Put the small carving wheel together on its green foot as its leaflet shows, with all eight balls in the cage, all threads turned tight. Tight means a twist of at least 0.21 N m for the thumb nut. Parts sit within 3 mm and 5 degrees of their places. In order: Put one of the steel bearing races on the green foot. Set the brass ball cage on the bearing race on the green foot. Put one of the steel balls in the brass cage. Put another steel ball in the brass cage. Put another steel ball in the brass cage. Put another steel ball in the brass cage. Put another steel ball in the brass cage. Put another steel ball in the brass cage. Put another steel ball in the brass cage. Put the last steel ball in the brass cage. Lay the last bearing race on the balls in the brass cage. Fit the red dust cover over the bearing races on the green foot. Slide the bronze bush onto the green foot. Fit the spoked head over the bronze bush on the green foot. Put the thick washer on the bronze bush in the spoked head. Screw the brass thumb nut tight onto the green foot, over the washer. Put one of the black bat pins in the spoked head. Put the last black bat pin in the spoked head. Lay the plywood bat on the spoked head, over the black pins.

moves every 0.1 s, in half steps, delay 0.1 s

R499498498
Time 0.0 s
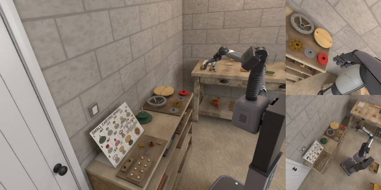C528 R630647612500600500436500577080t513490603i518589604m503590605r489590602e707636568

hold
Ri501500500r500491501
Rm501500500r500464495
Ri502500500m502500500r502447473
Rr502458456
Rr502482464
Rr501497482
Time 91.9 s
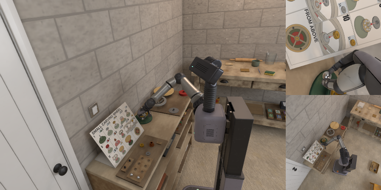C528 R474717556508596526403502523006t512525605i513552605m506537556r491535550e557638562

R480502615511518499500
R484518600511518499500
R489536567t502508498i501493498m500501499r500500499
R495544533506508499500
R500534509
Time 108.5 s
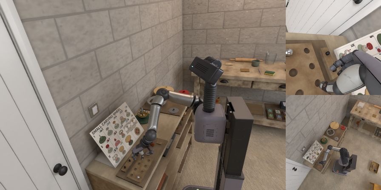C528 R468724449500600500400500499017t512518605i513561605m505537562r491534555e518643511

R493514398500454500500e487536447
R494526415498454501500
R497540435498458501500
R498548461498466501500
R499546483498478501500
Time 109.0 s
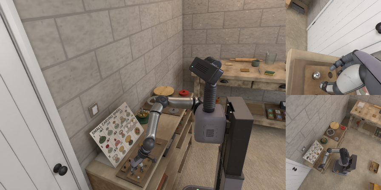C528 R467731429501600500407501463017t512518605i513561605m505537562r491534555e515652499

R500530496501488502500
R502514499
hold
hold
hold
hold
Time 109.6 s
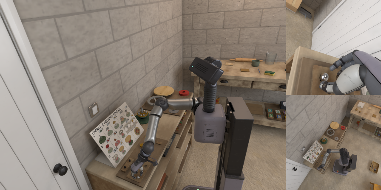C528 R466735428500600500409500458017t512518605i513561605m505537562r491534555e514655499

hold
R501500502
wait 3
R504508500497500499500t500505499i499497500
R504518500t500506499i499496500
Rt500505500i500496500
R502508499t500503500i500495500
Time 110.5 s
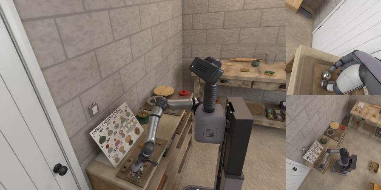C528 R467738429500600499409500458011t513523604i512557605m505537562r491534555e514656499

Rt500503500i500495500
Rt500504500i500495500
Ri501494500
Rt500499500i500498500
Rt500504499i501494498m500500499r500500499
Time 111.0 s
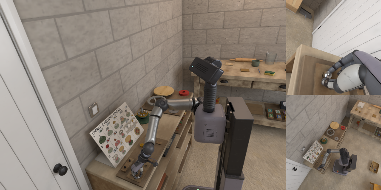C528 R467738428500600499409500458007t513526605i513554606m505537562r491534555e514656499

Rt500506498i501493497m500500497r500500497
Rt501508498i501492498
Rt501507498m500500497
Rm500500497r500500498
R500498500r500500498
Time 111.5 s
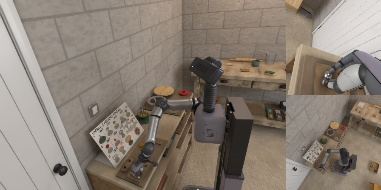C528 R467738429500600499409500458006t513526604i513553605m505537559r491534553e514656499

R501484502500504500500m500500497r500500498
R500466504498508501500
R497442521495518502500r500501498
R492430545492528501500e508460547
R485428579490536502500
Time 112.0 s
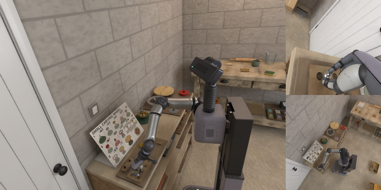C528 R466731431499600497407499464006t513526604i513553606m505537555r491535550e515653500

R481434603490540502500
R476440616488542503500
R476442621487542501500
R478444620487542501500e534470585
R478444620490540502500e537476582
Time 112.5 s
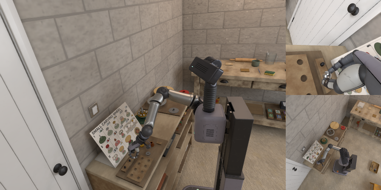C528 R460716456495599488400495498006t513526604i513553606m505537555r491535549e520642522

R477444618490540502500
R477444618490540502500
R477444618488542503500
R478444620488542503500
R478444620488542503500e543490555
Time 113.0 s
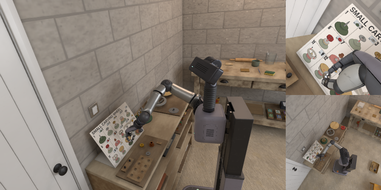C528 R455705480489598482404494526006t513526604i513553606m505537555r491535549e528638535

R477444618489542501500e540494550
R477442618490542502500e537496543
R476444616490540502500
R477452614488542503500
R479464604488542503500
